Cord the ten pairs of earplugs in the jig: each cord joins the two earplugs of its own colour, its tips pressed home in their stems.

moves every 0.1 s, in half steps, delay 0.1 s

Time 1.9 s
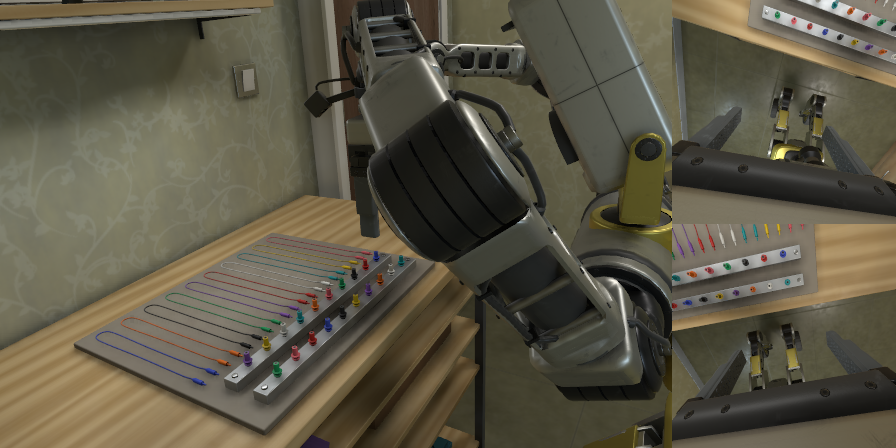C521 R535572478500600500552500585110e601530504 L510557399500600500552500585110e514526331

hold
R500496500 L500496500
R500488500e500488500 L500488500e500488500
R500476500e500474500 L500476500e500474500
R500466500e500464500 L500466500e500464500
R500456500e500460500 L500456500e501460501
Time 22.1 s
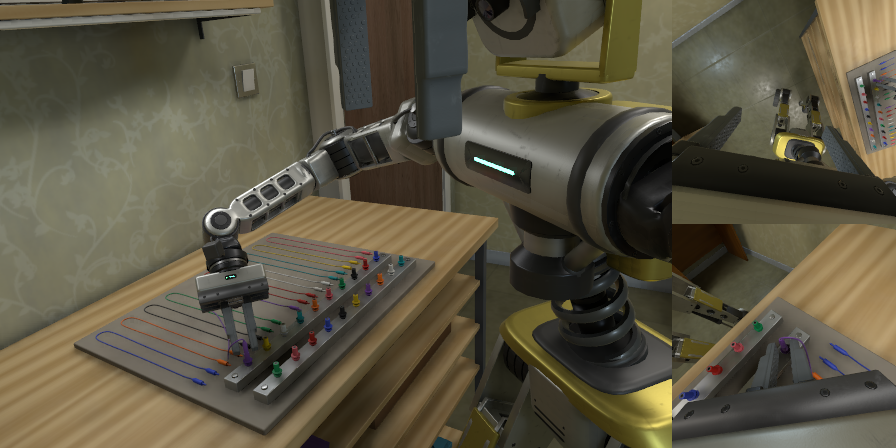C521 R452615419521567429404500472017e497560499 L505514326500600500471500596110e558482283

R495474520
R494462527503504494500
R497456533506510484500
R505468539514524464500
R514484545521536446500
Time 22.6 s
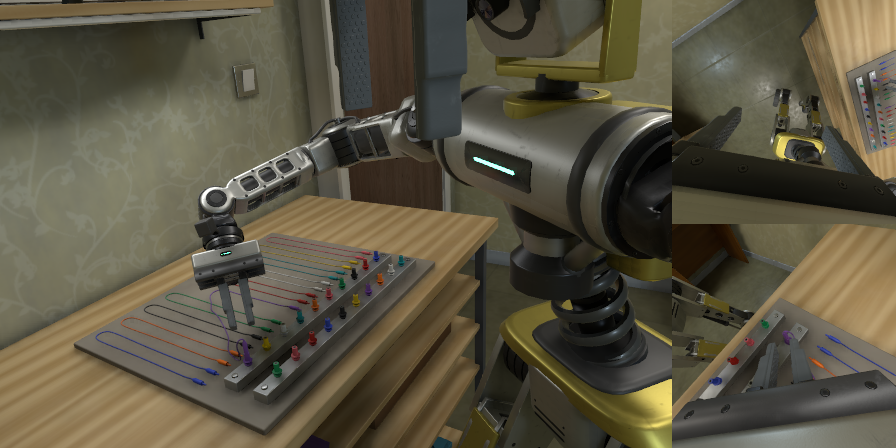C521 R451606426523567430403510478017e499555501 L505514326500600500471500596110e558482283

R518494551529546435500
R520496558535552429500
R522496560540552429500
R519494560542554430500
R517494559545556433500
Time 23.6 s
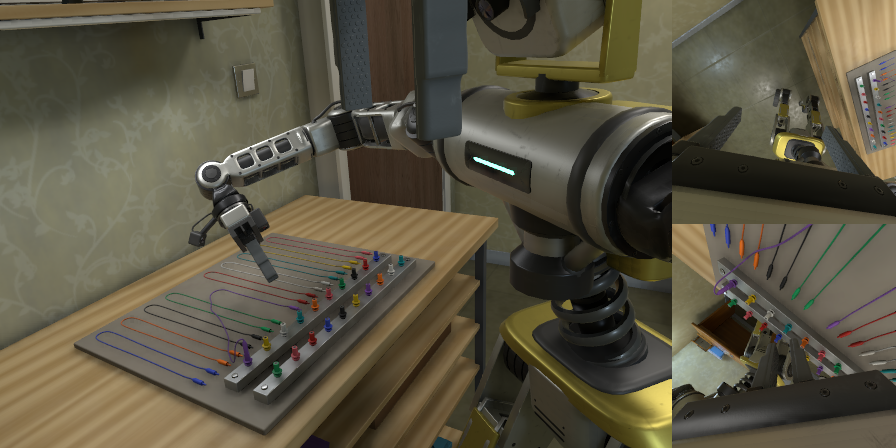C521 R461603457548572450502556583017e502547504 L505514326500600500471500596110e558482283

R511546548558556453500
R508556536554552457500
R504548522541538470500
R502532513527524482500
R502516504514512494500
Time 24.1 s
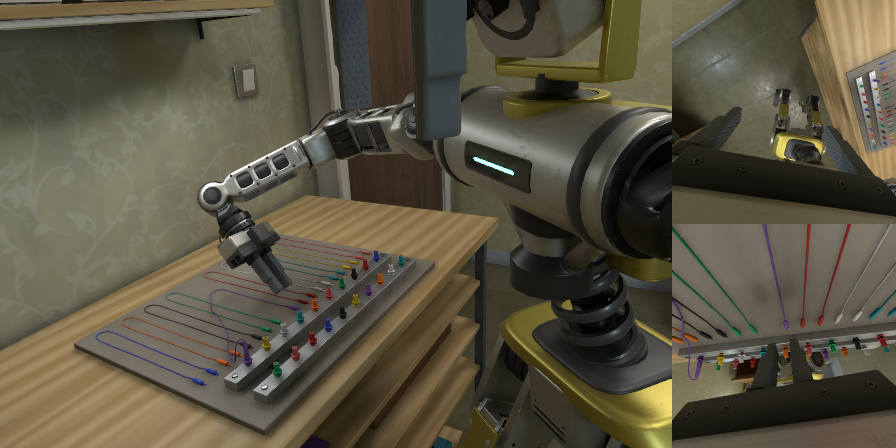C521 R463614467555574460552507585017e500551503 L505514326500600500471500596110e558482283

hold
R500500500500500500500
hold
hold
R514516491
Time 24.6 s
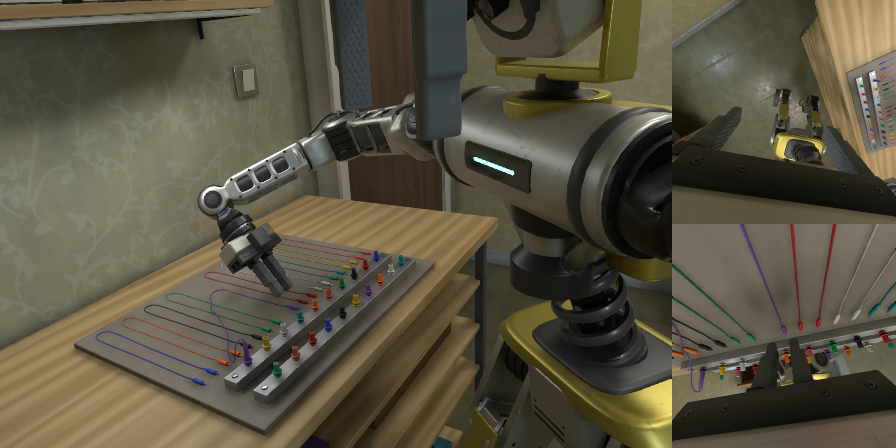C521 R463616468555574462556500583017e499551502 L505514326500600500471500596110e558482283

R528532484500498500500
R525536487
R514528494
R506516497
hold
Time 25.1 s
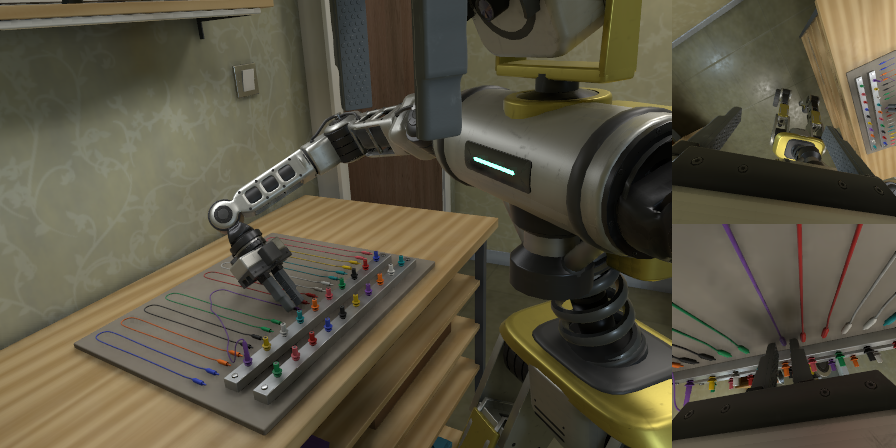C521 R468623465556574462556500583017e501552503 L505514326500600500471500596110e558482283

hold
R500500500500500500483
hold
hold
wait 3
R500484500
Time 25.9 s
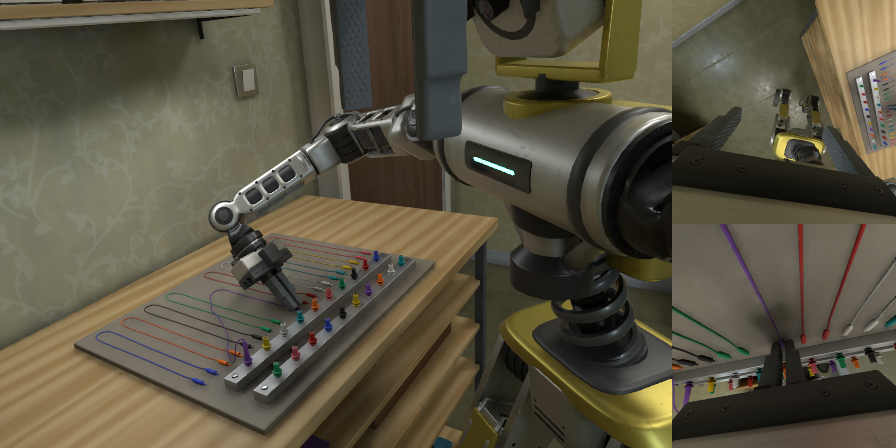C521 R468623465556574462556500583006e501552503 L505514326500600500471500596110e558482283

R500464500499498501500
R501438501492492506500
R506420503481482512500
R516418503463468523500
R529428504451454534500
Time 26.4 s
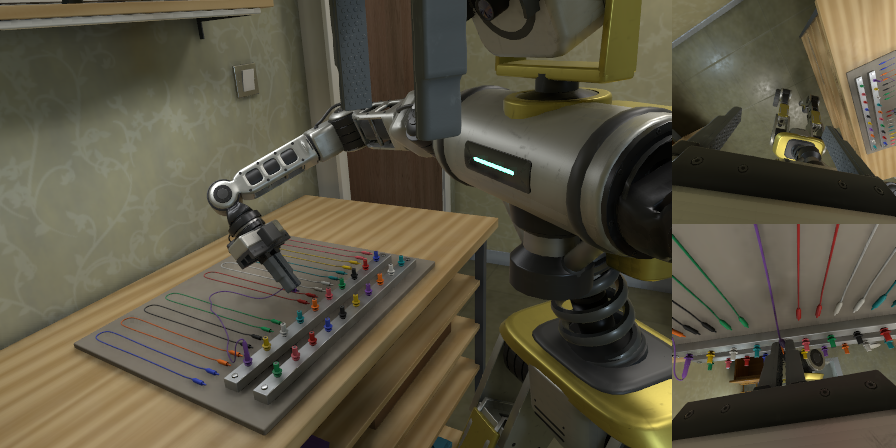C521 R468611465554574461550509586006e504546506 L505514326500600500471500596110e558482283

R540456506446448543500
R547484505443446545500e550448516
R547498505445444550500
R547504505446444554500
R548506503449446556500
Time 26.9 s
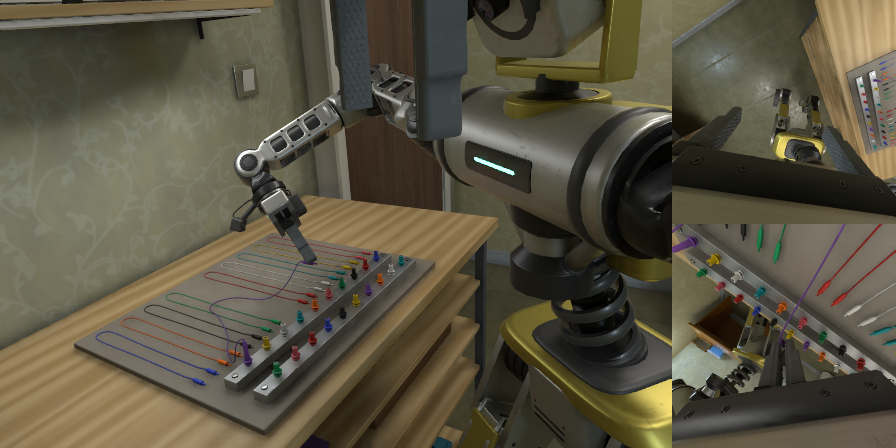C521 R479601466546572448492561578006e517531510 L505514326500600500471500596110e558482283

R545506503452446559500
R545506503455446562500
R544506502457446566500
R543506501460446569500
R541506499463448569500
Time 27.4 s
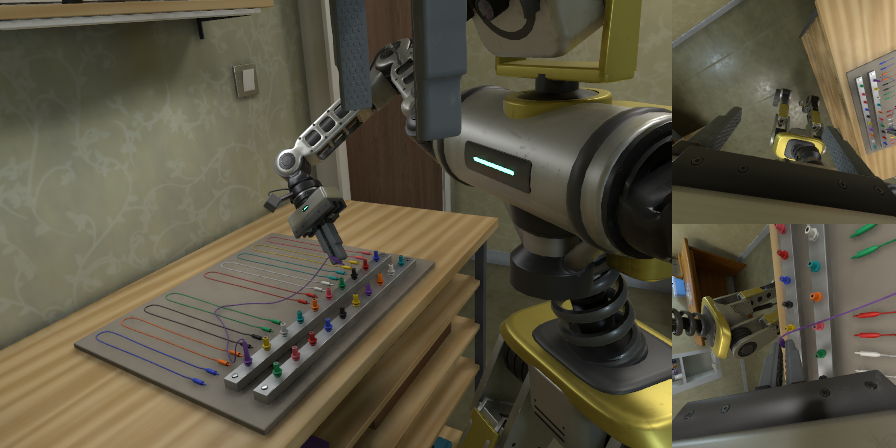C521 R491602467536570438431565532006e530522511 L505514326500600500471500596110e558482283

R538506499465450568500
R534508498471454565500
R524520497480466552500
R514532499489478533500
R507532501495488514500
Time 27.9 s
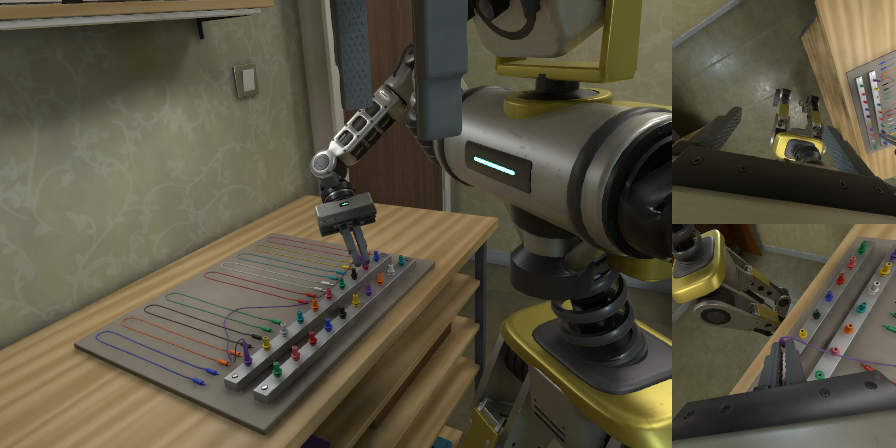C521 R501605467522567429403507477006e544521510 L505514326500600500471500596110e558482283

R501524501499496504500
R500512500
R500504500
hold
hold
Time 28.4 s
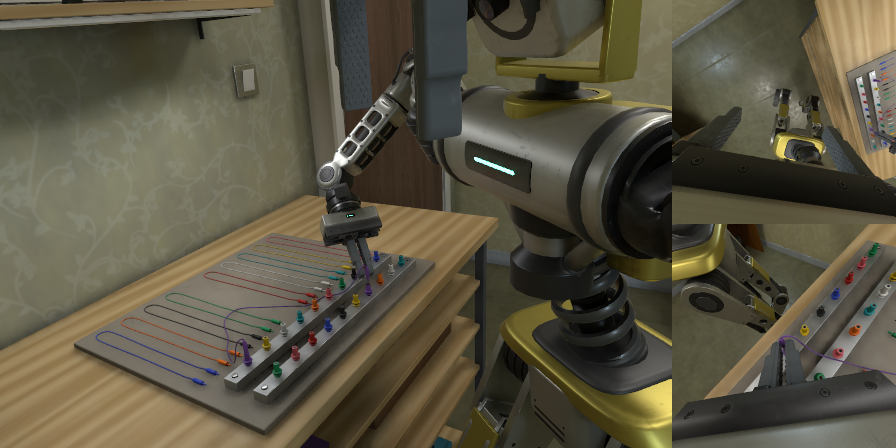C521 R502611467521567429404500472006e542523511 L505514326500600500471500596110e558482283

hold
R500506500
R500512500
R499514499
R500514500
R500518500
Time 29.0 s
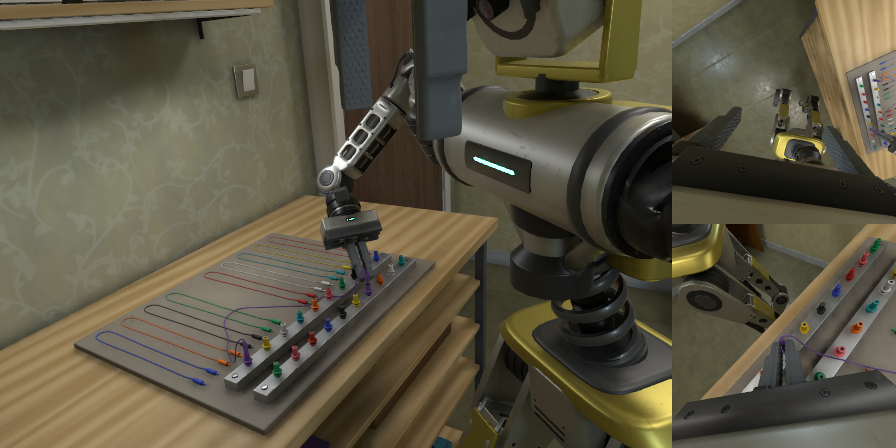C521 R502613467521567429404500472006e541524511 L505514326500600500471500596110e558482283

R500522500
R500518500
hold
hold
R499506501
R499502501504500501511
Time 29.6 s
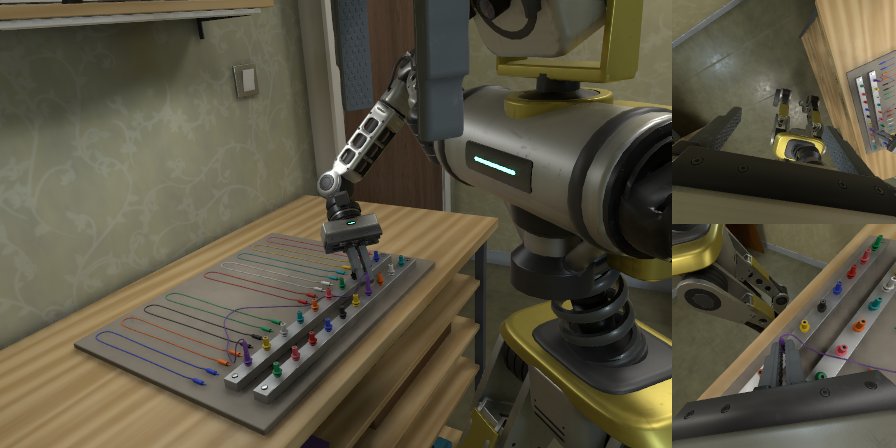C521 R502614467521566428404500472006e539525511 L505514326500600500471500596110e558482283

hold
hold
hold
R500496500
R496486510
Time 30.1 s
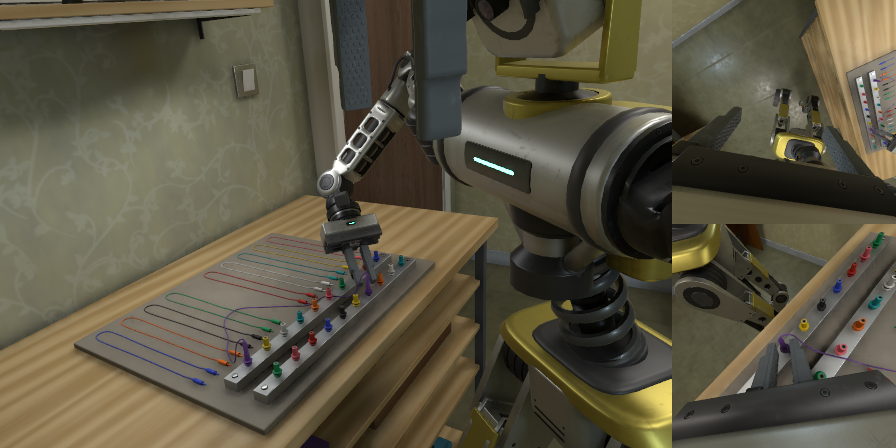C521 R502615467521567429404500472017e540525511 L505514326500600500471500596110e558482283

R495474520500502500500
R493462526501506493500
R490456529505510483500
R487468529512522465500
R486484528521536446500
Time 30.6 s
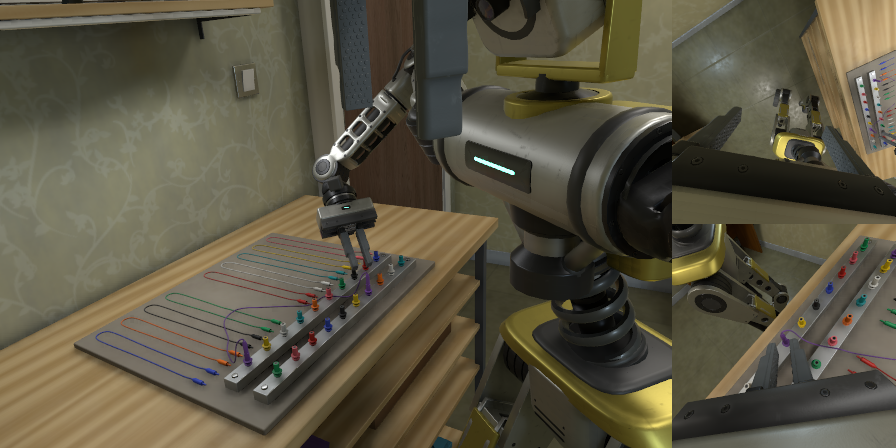C521 R500607472522567429403506476017e543522510 L505514326500600500471500596110e558482283

R483494531529546435500
R482496532535550429500
R479496532540554429500
R476494532543554431500
R476494532545554433500
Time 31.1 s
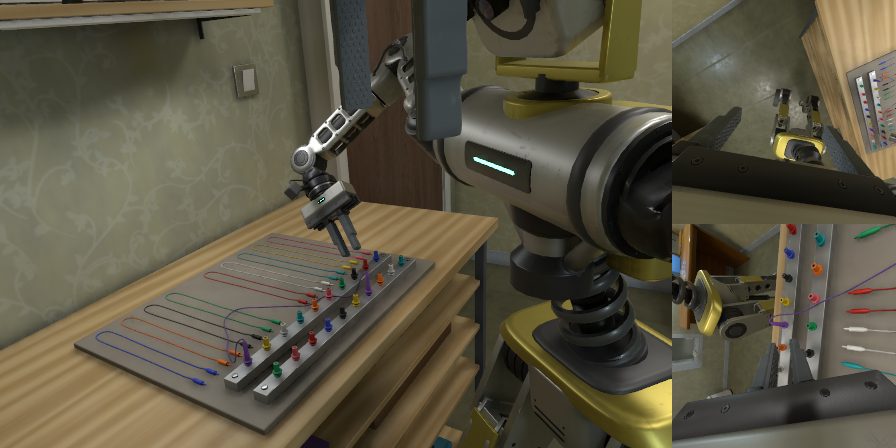C521 R496604481535570437425560526017e532520510 L505514326500600500471500596110e558482283

R476494532548556435500
R475494531552556439500
R473498530555556442500
R472512528557558446500
R472530526557558449500
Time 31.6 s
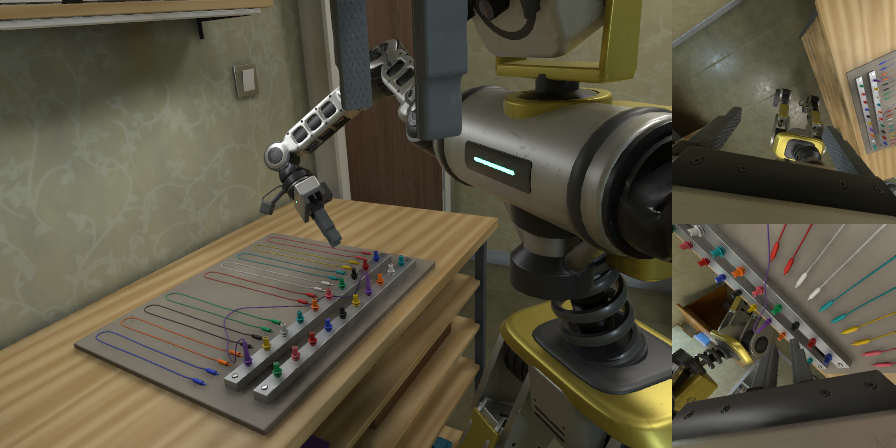C521 R489602490547572449494560580017e522523510 L505514326500600500471500596110e558482283

R474548523558556453500
R477558520556552459500
R484546512542540471500
R492530506528526484500
R497516503514512494500
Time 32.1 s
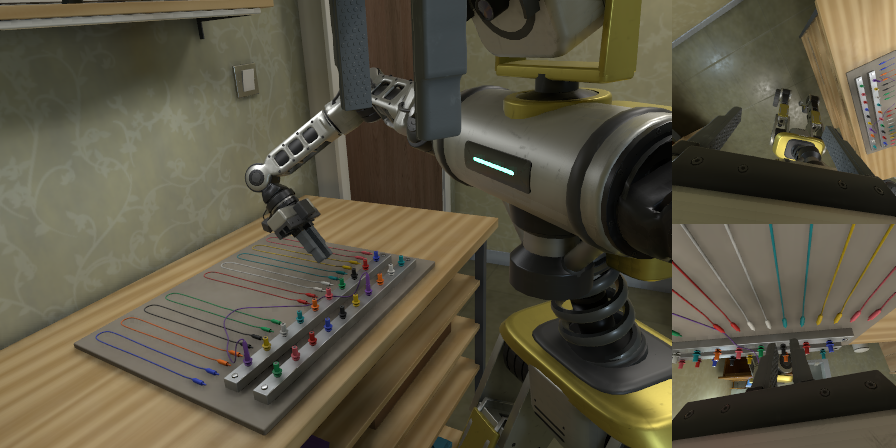C521 R482614495555574461551507586017e512535509 L505514326500600500471500596110e558482283

hold
hold
hold
R515516489
R529532483
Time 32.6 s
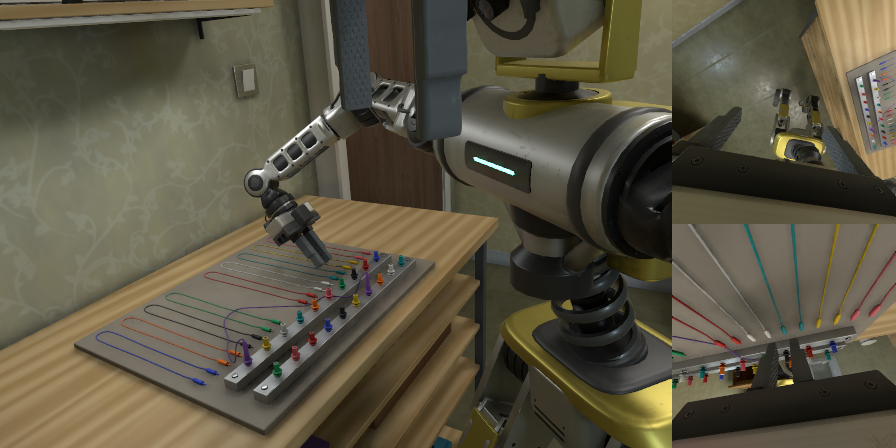C521 R482616495555574462556501583017e512536509 L505514326500600500471500596110e558482283

R525534487
R511528494
R506518497
hold
R500500500
